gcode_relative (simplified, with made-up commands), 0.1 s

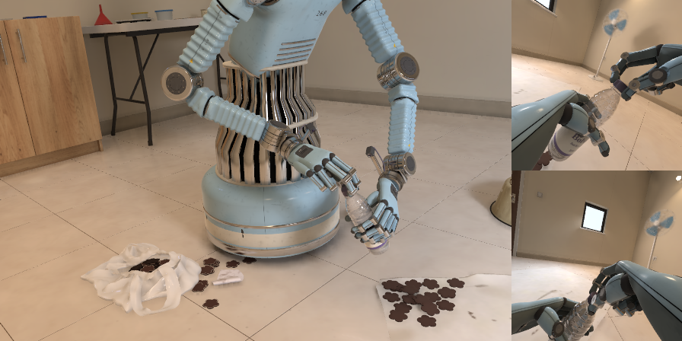R 455 -191 329, 44 35 -83, 86 -43 28, 22, tips 16 71 127, 26 109 128, 7 110 127, -10 64 58, -22 63 51. L 461 -169 228, -57 -63 -53, -75 67 2, 60, tips 17 -51 128, 25 -128 127, 7 -128 127, -11 -129 122, -28 -131 106. Camera 1053 -1039 739, -69 64 -32, 70 71 -7

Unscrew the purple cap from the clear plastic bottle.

T1 G91 G1 X0.0 Y0.0 Z0.0 A0.0 B0.0 C0.0 S7.5
T2 G91 G1 X0.0 Y0.0 Z0.0 A0.0 B0.0 C0.0 S51.3
T2 M100 (thumb) 0.0 -1.4 0.0
T2 M100 (index) 0.0 1.5 0.0
T2 M100 (middle) 0.0 1.4 0.0
T2 M100 (ring) 0.0 1.5 0.0
T2 M100 (little) 0.0 1.4 0.0
